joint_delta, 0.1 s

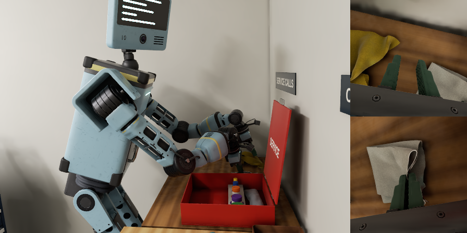R joints 58 -5 -45 74 18 -83 63, 549 52 808, 31 19 -93, -25 -93 -28, 3. L joints 60 10 -23 76 18 -86 10, 647 188 856, 41 -7 -91, -18 -98 -1, 28. Torso joints 461. Base. Camera 285 -1179 1285, -2 99 -16, 100 1 -6

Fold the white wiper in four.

R497510484489501516509497 L499500500499500501500500 B500500500
